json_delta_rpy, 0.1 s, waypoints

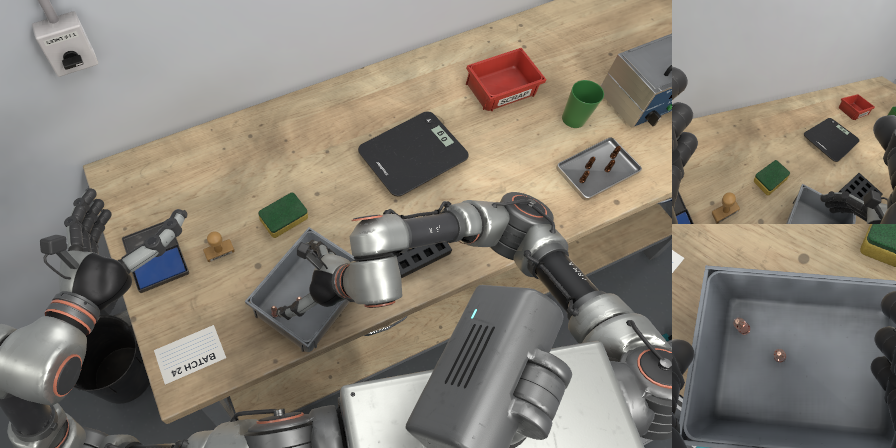R 410 201 125, 42 49 -76, 79 -61 4, 116, tips 0 -69 145, 23 66 147, 0 66 147, -23 66 147. L 405 420 455, 89 -44 -11, -41 -89 21, 117, tips 0 68 145, 23 -66 147, 0 -66 147, -23 -66 147. Base. Camera -59 213 1180, 48 -8 -87, -17 -99 0

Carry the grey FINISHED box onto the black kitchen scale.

{"right": {"position": {"x": 12.1, "y": -33.0, "z": 6.6}, "rotation": {"roll": -0.2, "pitch": 0.1, "yaw": 0.3}, "grip": 0.70, "thumb": {"thumb_x": 0.0, "thumb_y": 11.8, "thumb_z": 0.0}, "index": {"index_x": 0.0, "index_y": -18.6, "index_z": -0.1}, "middle": {"middle_x": 0.0, "middle_y": -18.0, "middle_z": 0.0}, "ring": {"ring_x": 0.0, "ring_y": -18.9, "ring_z": 0.0}}, "left": {"position": {"x": 6.2, "y": -35.5, "z": -89.9}, "rotation": {"roll": 8.9, "pitch": 7.5, "yaw": -6.5}, "grip": 0.71, "thumb": {"thumb_x": 0.0, "thumb_y": -11.7, "thumb_z": 0.0}, "index": {"index_x": 0.0, "index_y": 17.0, "index_z": -0.1}, "middle": {"middle_x": 0.0, "middle_y": 17.0, "middle_z": -0.1}, "ring": {"ring_x": 0.0, "ring_y": 17.0, "ring_z": -0.1}}, "base": {"forward": 0.1, "left": 0.0, "turn_left": 0.0}}
